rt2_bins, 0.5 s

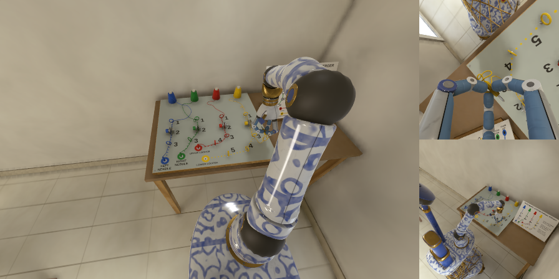R 446 -166 898, -22 -8 -97, 91 34 -24, 10, tips 0 -12 131, 12 6 133, -12 6 132. Base. Head -6 51. Camera 16 142 1426, 62 -7 -78, -11 -99 0

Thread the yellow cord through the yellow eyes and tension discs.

0 136 135 100 121 148 128 242 128 128 128 128 128 128 128 128 128 128 128 128 128 128
